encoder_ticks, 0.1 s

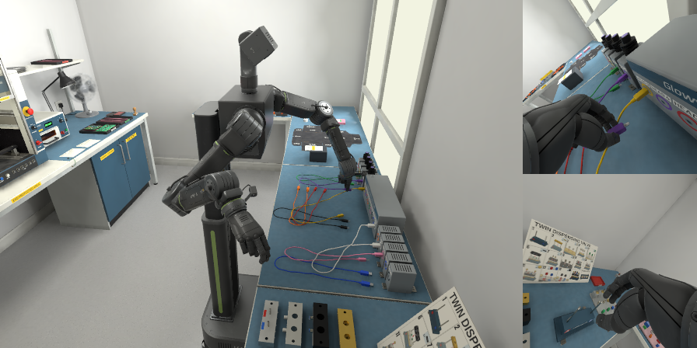R joints -45 21 84 132 52 -72 18, 182 -600 1161, 25 -17 -95, 60 -75 29, 25, tips 12 20 105, 20 58 105, 5 58 105, -8 33 55, -18 32 50. L joints 73 29 -122 79 58 -80 161, 496 269 871, 9 0 -100, 2 -100 0, 7, tips 12 -32 104, 20 -50 105, 6 -52 105, -9 -36 47, -18 -35 43. Torso joints 883. Base. Camera 283 -1186 1698, -14 87 -46, 99 15 -1
1535,2291,2999,3545,2637,1232,2248,25,12,20,105,20,58,105,5,58,105,-8,33,55,-18,32,50,2875,2381,659,2948,2703,1138,3885,7,12,-32,104,20,-50,105,6,-52,105,-9,-36,47,-18,-35,43,883,0,0,2048

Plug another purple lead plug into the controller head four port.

1535,2291,2999,3545,2637,1232,2248,25,13,20,105,20,59,106,5,58,105,-9,33,55,-18,33,50,2842,2320,690,2789,2734,1164,3830,0,15,-53,95,18,-39,101,5,-43,101,-9,-36,47,-18,-35,43,883,0,0,2048
